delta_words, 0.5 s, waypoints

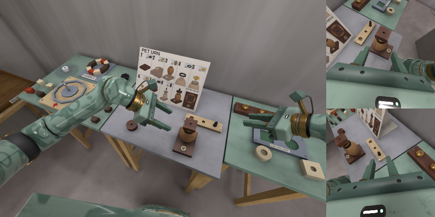R 309 425 276, -53 65 54, 72 1 70, 31. L 17 427 280, 76 64 -7, -10 0 -100, 62. Base. Head 8 52. Camera 571, 0 79 61, 100 0 0

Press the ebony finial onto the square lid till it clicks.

R left 58 down 78 away 42 ccw 5 L left 59 down 7 near 3 ccw 16 tipleft 1 B500500500
